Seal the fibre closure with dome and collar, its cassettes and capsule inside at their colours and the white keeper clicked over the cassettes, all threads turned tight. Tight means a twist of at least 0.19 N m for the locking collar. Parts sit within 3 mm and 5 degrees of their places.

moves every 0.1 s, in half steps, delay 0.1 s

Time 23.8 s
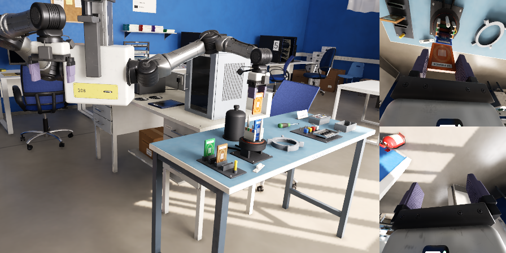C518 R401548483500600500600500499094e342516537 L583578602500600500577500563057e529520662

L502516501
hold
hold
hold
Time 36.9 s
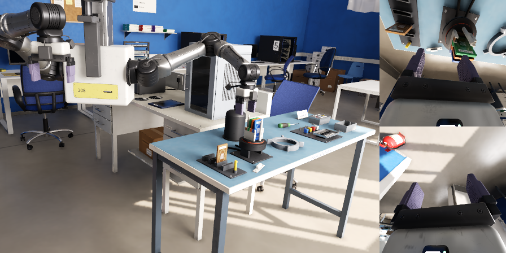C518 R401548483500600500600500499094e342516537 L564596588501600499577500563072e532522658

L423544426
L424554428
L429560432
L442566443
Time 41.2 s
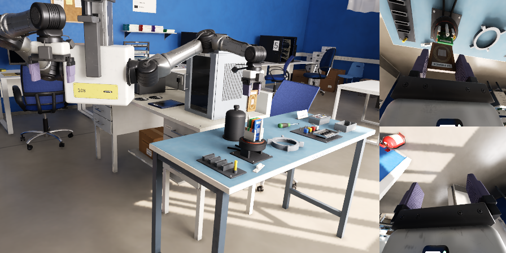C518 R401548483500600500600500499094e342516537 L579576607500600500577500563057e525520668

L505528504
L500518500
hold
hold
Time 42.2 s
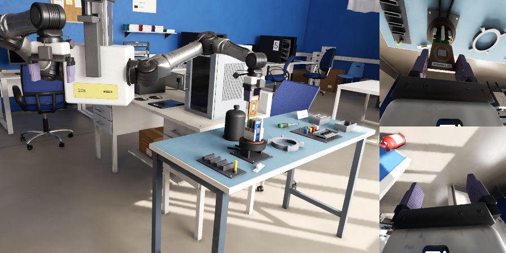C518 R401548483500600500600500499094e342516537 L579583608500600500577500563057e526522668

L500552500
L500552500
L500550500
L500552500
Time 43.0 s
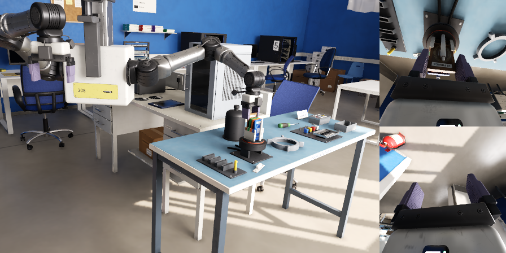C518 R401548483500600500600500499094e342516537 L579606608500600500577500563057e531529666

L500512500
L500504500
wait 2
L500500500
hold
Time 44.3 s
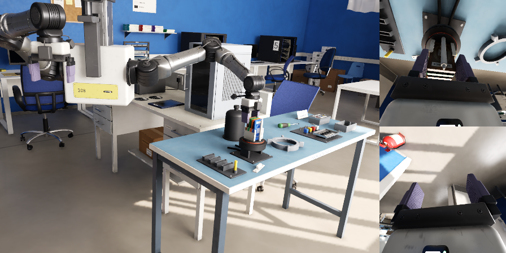C518 R401547483500600500600500499094e342516537 L579608607500600500577500563066e531530666

hold
L502496501
L502486501
L500468500
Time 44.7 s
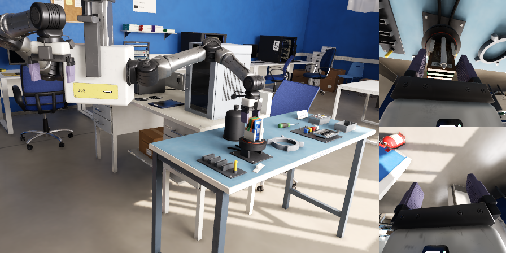C518 R401547483500600500600500499094e342516537 L579606607500600500577500563066e531529666

L500446500
L499436497500502500500
L498442493500508500500
L494460481500516500464
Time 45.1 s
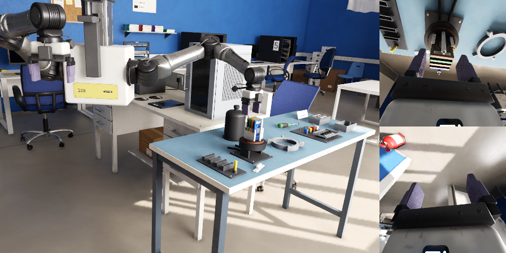C518 R401548483500600500600500499094e342516537 L579594606501600500580500560066e529525667

L488476464500530500500
L480492442500546500500
L473506422500564500500
L468522410500574500500
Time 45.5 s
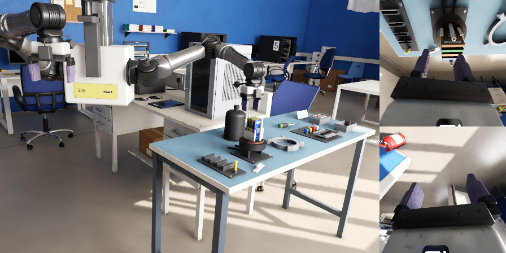C518 R401548483500600500600500499094e342516537 L575592596501600500594500535044e532527663

L465534402500580500500
L466542401500582500500
L466548401500582500500
L468554406500578500500
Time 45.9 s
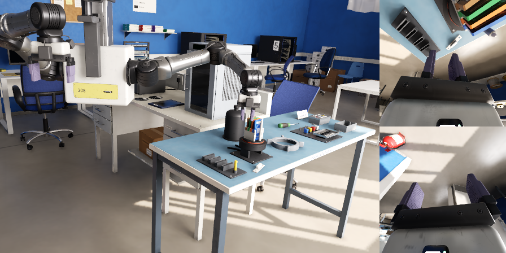C518 R401547483500600500600500499094e342516537 L568600576500600500597500477030e540534650

L468560410500574500500
L472560418500566500500
L476558432500556500500
L481554446500546500500
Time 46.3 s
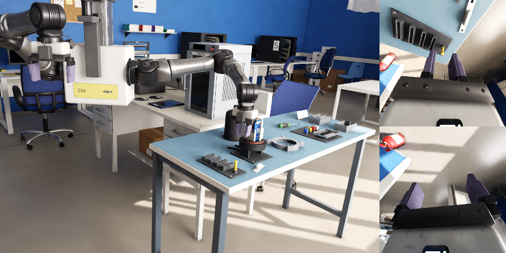C518 R401547483500600500600500499094e342516537 L562614558500600500573500432030e545543635

L487546459500532500500
L490544469500520500500
L492548476500510500500
L494550481
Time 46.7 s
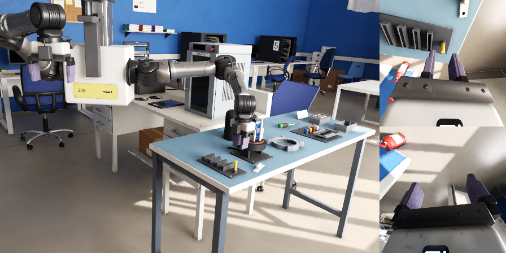C518 R401547483500600500600500499094e342516537 L560623552500600500563500423030e547548627

L495542490
L499528496
hold
hold
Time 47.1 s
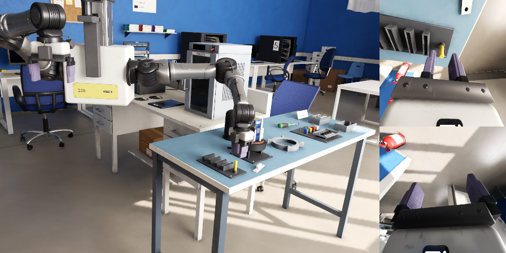C518 R401548483500600500600500499094e342516537 L559629550500600500563500422030e548551624

hold
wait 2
L498508499
L498518499
L498532499499500497500
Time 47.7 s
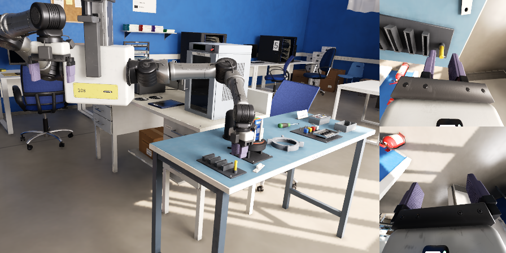C518 R401548483500600500600500499094e342516537 L559630550500600500563500423030e548551624

L498538499499500497470
L498534499
L500524500
hold
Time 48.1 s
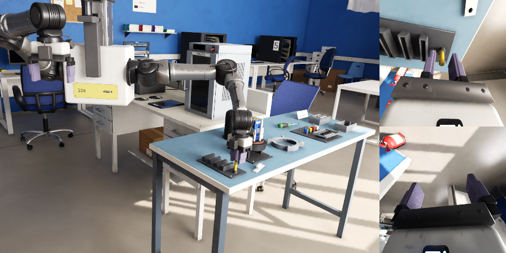C518 R401547483500600500600500499094e342516537 L559637550501600500563499423029e548553622

hold
hold
L500500500
hold
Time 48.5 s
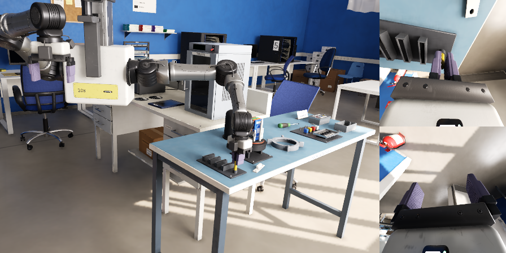C518 R401547483500600500600500499094e342516537 L559638550501600500563499423010e548553621

hold
L500488500
L500470500
L503442503
L507420509
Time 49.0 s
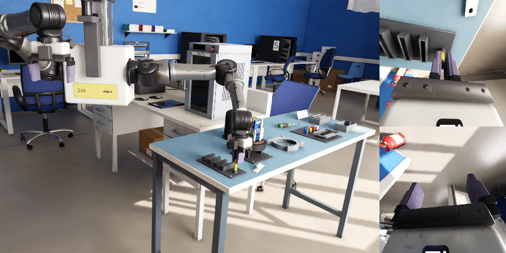C518 R401548483500600500600500499094e342516537 L559634550501600500563499423010e548551624

L515408524e495474545
L524404540
L533410556
L538418567
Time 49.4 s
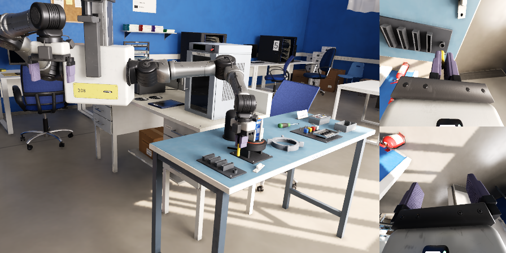C518 R401548483500600500600500499094e342516537 L563614556501600499563499422010e546544635

L542426572
L545432576
L548438579
L551444584e477482558
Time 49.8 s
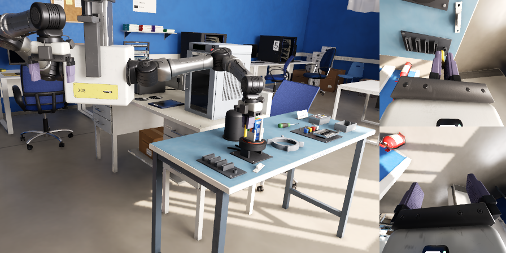C518 R401548483500600500600500499094e342516537 L572600571501600499563499423010e541536647

L552450587e476484555
L553454589
L555460590
L554468592
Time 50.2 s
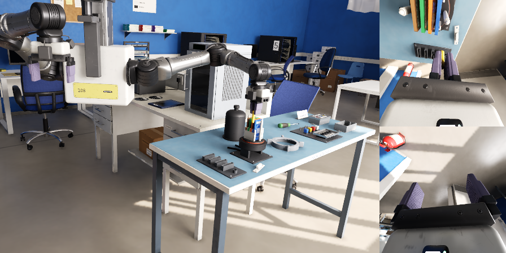C518 R401548483500600500600500499094e342516537 L584588592501600499563499423010e536533658

L553484589
L549498583
L539518563
L527534544
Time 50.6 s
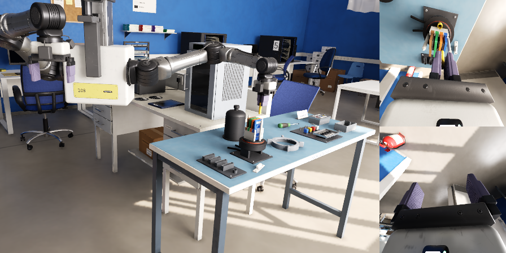C518 R401548483500600500600500499094e342516537 L593587607500600499563499423010e534533664

L513552522
L504560508
L500552500
L501534498
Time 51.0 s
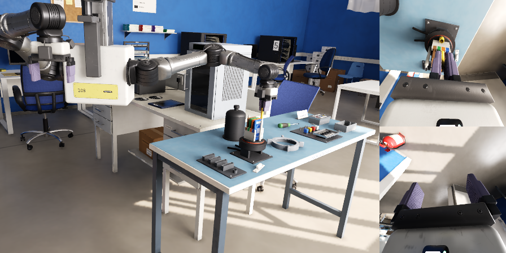C518 R401548483500600500600500499094e342516537 L596597611501600500563499423010e534537664

L500516500
L500506500
hold
hold
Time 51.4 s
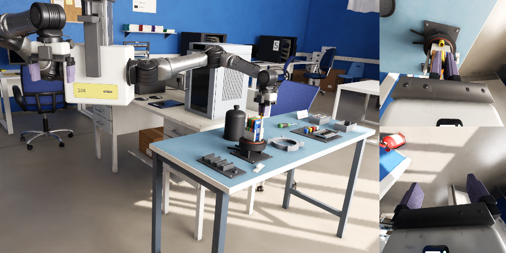C518 R401547483500600500600500499094e342516537 L596600611501600500563499423010e535538664

hold
L499508497
L495520496
L493532495
L493538495
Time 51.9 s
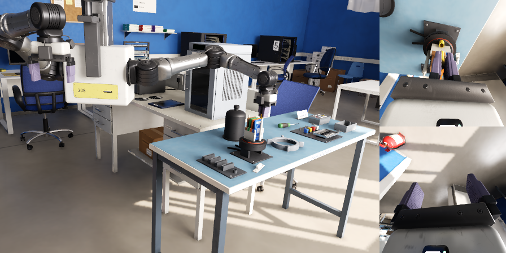C518 R401548483500600500600500499094e342516537 L595603611501600500563499423010e535539663

L497542497
L501540498
L500538500
L500534500
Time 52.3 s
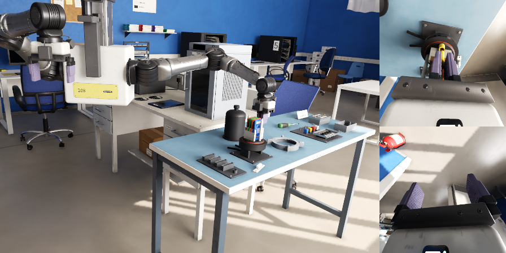C518 R401547483500600500600500499094e342516537 L595611610501600500563499423010e536541662

L500528500
L500522500
hold
L500504500
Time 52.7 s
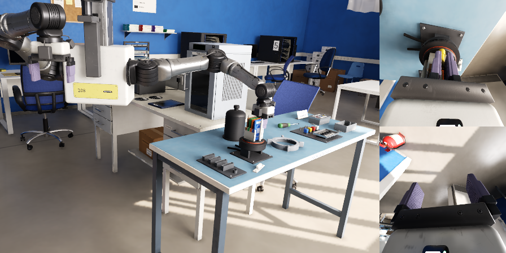C518 R401547483500600500600500499094e342516537 L594617610501600500563499423010e537543662

hold
hold
L500500500500500500500
hold
hold
hold
L500500500500500500510
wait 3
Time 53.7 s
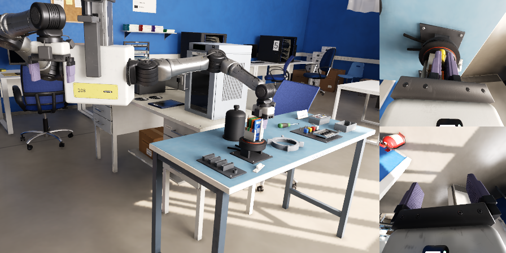C518 R401547483500600500600500499094e342516537 L594617610500600500563499423012e537543661

hold
hold
L500496500
L500486500501500498500
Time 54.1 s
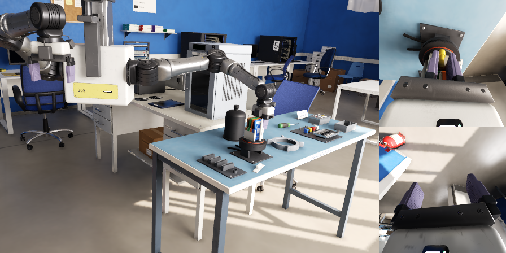C518 R401547483500600500600500499094e342516537 L594617610500600500563499423020e537543661

L500466500
L499440502
L499422502
L500422500
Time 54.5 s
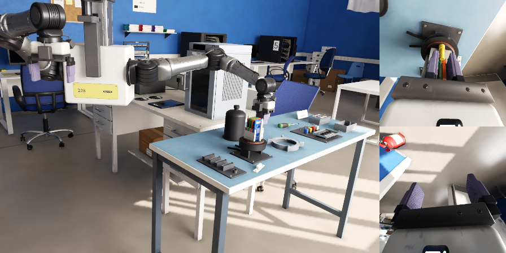C518 R401548483500600500600500499094e342516537 L594606610501600500563499423020e535539663

L501436498500496500500
L498454493500486500500
L497466486499470502516
L495472477499452502500
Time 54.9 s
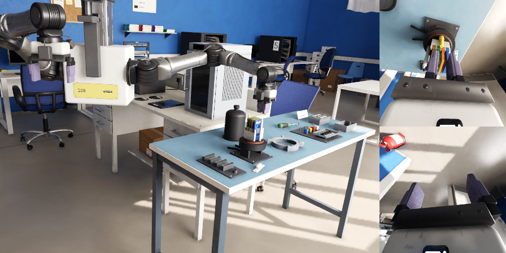C518 R401548483500600500600500499094e342516537 L594595609501600500571499430020e534535663

L496480471500436500500
L493486466500424500500
L492492463500418500500
L492496463500414500500
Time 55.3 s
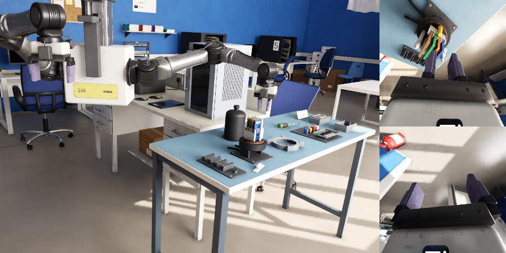C518 R401548483500600500600500499094e342516537 L593591602501600500596499473036e535532659

L495500462498414499500
L493504461498414499500
L493508461500414500500
L492510463499414502500
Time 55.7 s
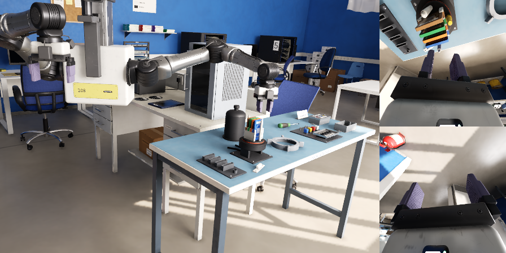C518 R401548483500600500600500499094e342516537 L591592594501600501594499534036e537529653

L493512461497414501500
L493514461498414499500
L495518462500416500500
L493520461500414500500
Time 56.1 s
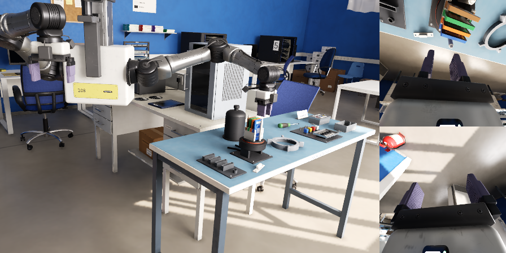C518 R401548483500600500600500499094e342516537 L590595586500600500558499582036e539529647

L492524463498414499500
L492526463498414499500
L494530464500414500500
L495534462500414500500
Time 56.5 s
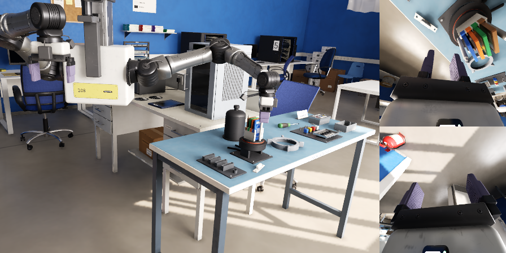C518 R401548483500600500600500499094e342516537 L588600579500600500500500600036e541529641

L493538461498416499500
L492546463498416499500
L494550464498418499500
L495552466500426500500
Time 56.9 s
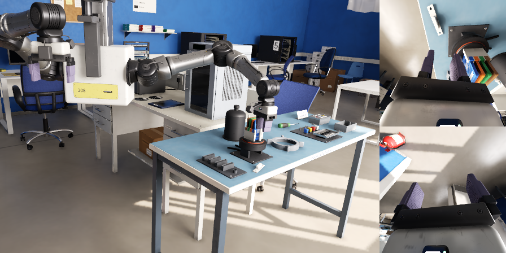C518 R401548483500600500600500499094e342516537 L587609571500600500444500583036e544532633

L495550473500438500500
L497548480500452500500
L497548484500468500500
L497554484498484499500
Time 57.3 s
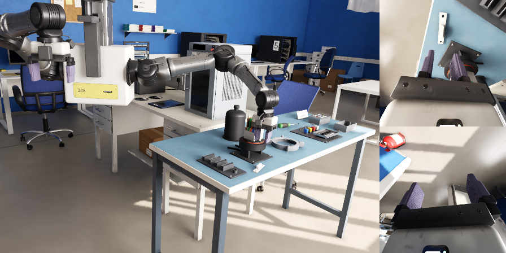C518 R401548483500600500600500499094e342516537 L586620566500600500418500557036e546538627

L497562486498494499500
L498570489500498500500
L498566493
L499550497
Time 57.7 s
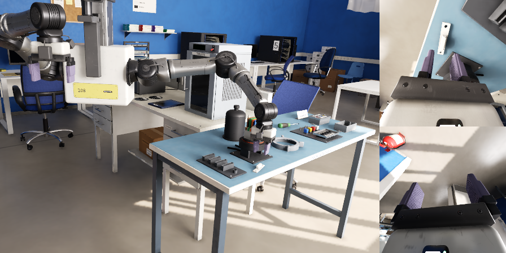C518 R401547483500600500600500499094e342516537 L586635564500600500416500555036e547545622

L500530500
hold
hold
hold
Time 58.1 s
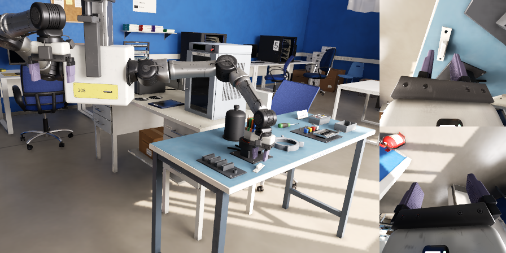C518 R401548483500600500600500499094e342516537 L586637564500600500416500555036e547547621

hold
L500500500
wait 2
L500510500
L500522500
L499538502
L499544502500500500464
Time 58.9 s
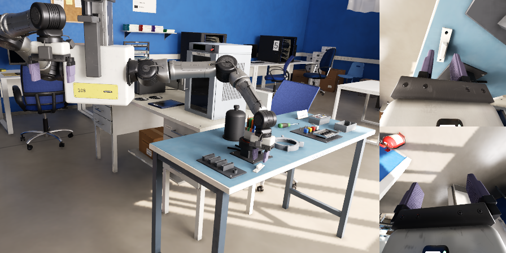C518 R401547483500600500600500499094e342516537 L586641564500600500416500555036e548549620

L498540499
L500526500
L500512500
hold
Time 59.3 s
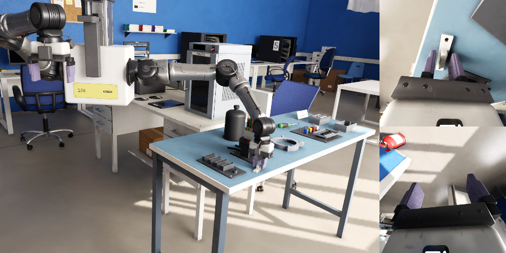C518 R401547483500600500600500499094e342516537 L585647564500600500417500555015e548553618

hold
hold
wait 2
L500486500
L500468500500502500500
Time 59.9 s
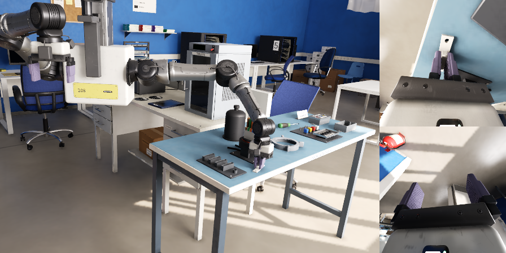C518 R401548483500600500600500499094e342516537 L585646564500600500416500555010e548552618

L501440504500508500500
L500418511500516500500
L501398522500530500500
L500394530500546500500
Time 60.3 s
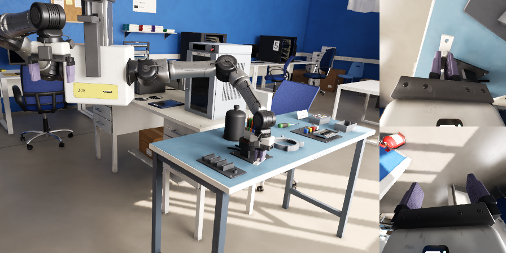C518 R401547483500600500600500499094e342516537 L585633565501600500421501562010e547542624

L498394540500562500500
L496398547501572503500e478444562
L497406556501580503500
L498414559502586501500
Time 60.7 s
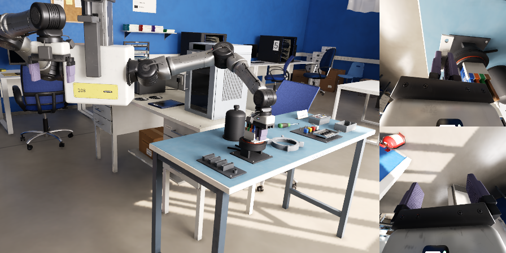C518 R401548483500600500600500499094e342516537 L585612574500600500456501590010e542530637

L498424559500588500500
L497434556500588500500
L496442558500588500500
L499452557502586501500
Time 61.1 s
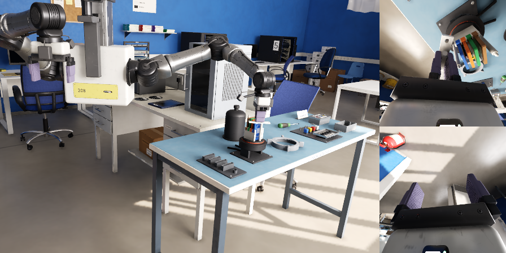C518 R401547483500600500600500499094e342516537 L584595588501600499525501597010e537524649

L498464552502578501500
L499474544502570501500
L498484535500556500500
L498494529500542500500
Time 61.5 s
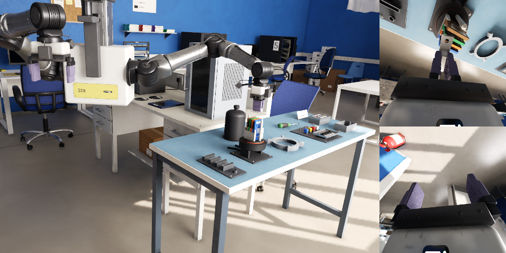C518 R401548483500600500600500499094e342516537 L584589596500600500565500576010e533523658

L500506523500526500500
L500516519500514500500
L500522513
L500522506
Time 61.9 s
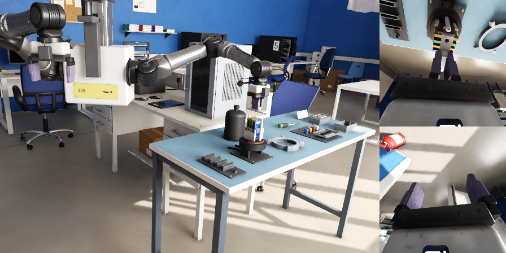C518 R401548483500600500600500499094e342516537 L584592601500600499577500563010e532525661

L499516502
hold
hold
hold
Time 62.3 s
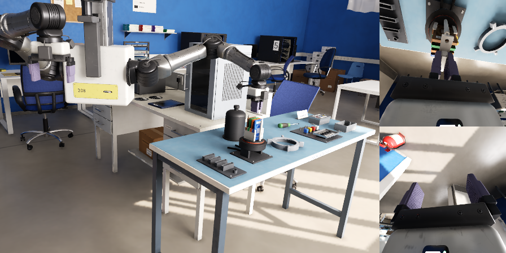C518 R401548483500600500600500499094e342516537 L584594601500600499577500564010e532525661

hold
L502510501
L502520501502500501500
L500526500
L500524500
L500524500
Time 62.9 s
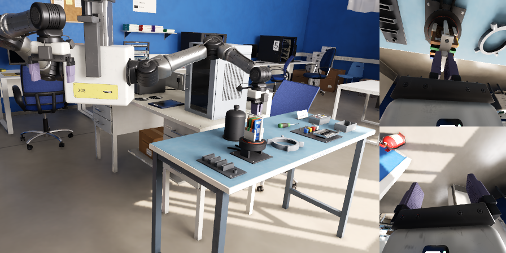C518 R401547483500600500600500499094e342516537 L584598602500600500577500564010e533526660

L500522500
L500520500
L500524500
L500526500
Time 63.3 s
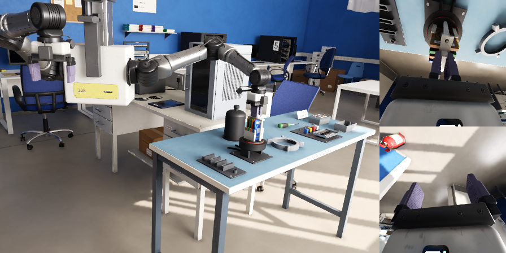C518 R402548483500600500600500499094e342516537 L584599602500600500577500564010e533527660

hold
hold
L500518500
L500510500
L500502500
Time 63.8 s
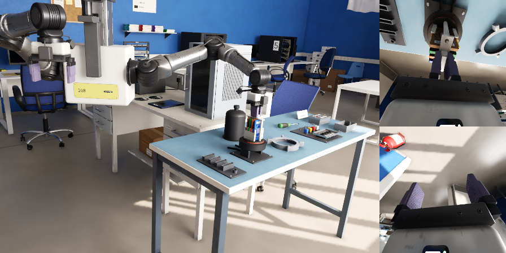C518 R402548483500600500600500499094e342517537 L584599602500600500577500564010e533527660

L500496500
hold
hold
hold
L500500500
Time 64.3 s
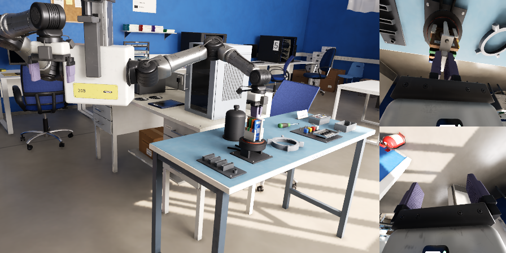C518 R401547483500600500600500499094e342516537 L584599602500600500577500564010e533527660

hold
hold
hold
L500500500500500500513
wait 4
